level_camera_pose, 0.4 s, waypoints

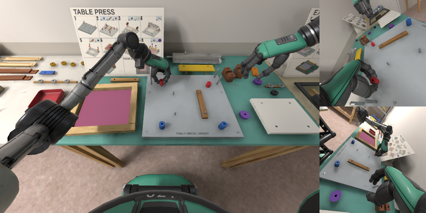R 338 281 336, 0 100 1, -97 0 25, 29, tips 15 25 124, 24 69 125, 7 69 125, -10 41 65, -21 39 59. L 7 385 416, 4 100 0, -96 4 -26, 12, tips 14 -33 123, 24 -60 125, 5 -60 125, -10 -43 56, -22 -42 51. Base. Head 0 46. Camera 440, 0 82 57, 100 0 0
R585570334500600501403500525029t500500500i500500500m500500500r500500500l500500500 L502596354504600500404504474012t500500500i500500500m500500500r500500500l500500500 B500500500 E500500

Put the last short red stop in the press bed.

Ri500499500l501500500 L502598354505600500404505474000t501481493i498512496m500509496r500501500
